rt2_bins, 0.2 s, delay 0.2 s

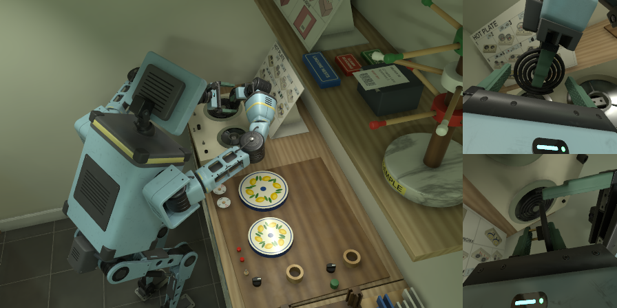R 645 35 186, -2 74 -67, -87 32 37, 33. L 622 36 203, 85 -34 -41, -53 -61 -59, 110. Base. Camera -410 -1169 1420, 45 55 -70, 73 -68 -6

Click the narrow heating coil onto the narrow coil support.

0 128 128 128 128 128 128 255 129 128 128 128 128 128 0 128 128 128
